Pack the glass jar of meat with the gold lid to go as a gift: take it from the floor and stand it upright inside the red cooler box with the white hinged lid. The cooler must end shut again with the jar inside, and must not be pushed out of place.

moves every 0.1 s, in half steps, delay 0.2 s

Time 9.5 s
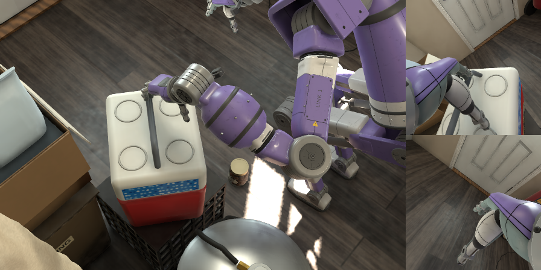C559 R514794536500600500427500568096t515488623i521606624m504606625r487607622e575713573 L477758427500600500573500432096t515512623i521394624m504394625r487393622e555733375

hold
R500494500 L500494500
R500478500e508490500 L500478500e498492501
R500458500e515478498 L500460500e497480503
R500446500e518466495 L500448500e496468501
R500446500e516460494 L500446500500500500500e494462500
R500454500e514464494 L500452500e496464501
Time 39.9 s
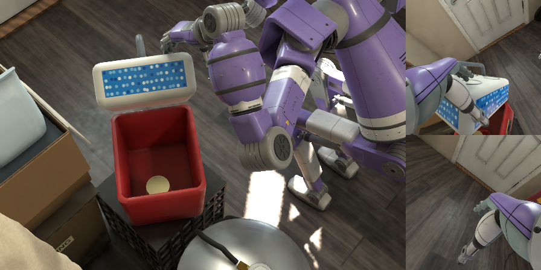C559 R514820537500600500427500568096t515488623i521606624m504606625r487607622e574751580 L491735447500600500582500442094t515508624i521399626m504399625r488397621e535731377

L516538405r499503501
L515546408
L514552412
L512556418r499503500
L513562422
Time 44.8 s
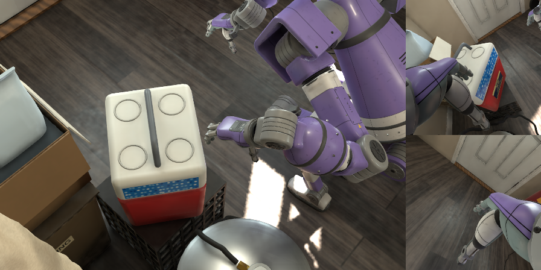C559 R514819536500600500427500568096t515488623i521606624m504606625r487607622e574751580 L518758397500600500582500442096t515512623i522394624m504394625r487393622e593755386

done
